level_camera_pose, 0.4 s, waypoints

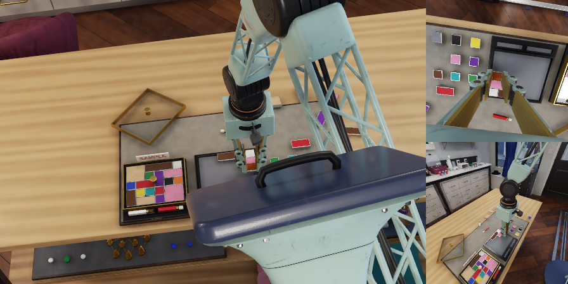R -17 1437 983, 0 100 0, -100 0 -9, 25. Base. Camera 2301, -7 80 59, 100 8 0
R496859496500600500400500491025 B500500500

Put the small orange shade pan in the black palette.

R496862497500600500400500491021
